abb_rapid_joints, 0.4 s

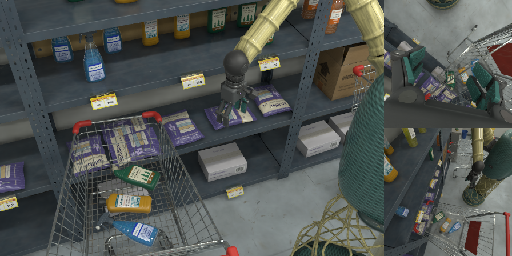R joints 142 10 46 113 137 54 -97, 603 59 631, 0 -1 -100, 32 95 -1, 91. Torso joints 742. Camera 270 1186 1677, 29 -66 -69, -91 -41 1
MoveAbsJ [141.8,10.4,45.9,112.6,137.2,53.6,-96.9], vmax, fine, tool0;
g_MoveTo 90.8;
Set_torso [741.6];

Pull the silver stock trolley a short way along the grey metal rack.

MoveAbsJ [135.4,0.9,42.9,104.9,138.6,47.8,-86.2], vmax, fine, tool0;
g_MoveTo 78.9;
